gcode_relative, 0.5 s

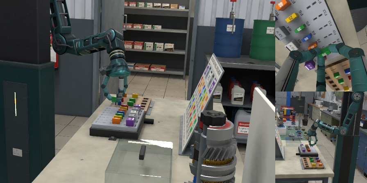R -35 -386 110, 1 0 -100, 75 66 1, 17, tips 0 -10 152, 24 14 151, -11 6 152. Base. Camera -1278 -896 480, 92 31 -25, 33 -94 5

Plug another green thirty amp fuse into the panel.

G91 G1 X-101.8 Y-4.5 Z-3.7 A0.0 B0.0 C0.0 S1.6
M100 (thumb) 0.0 2.1 -2.1
M100 (index) -2.2 -1.1 -2.1
M100 (middle) 2.1 -1.1 -3.1
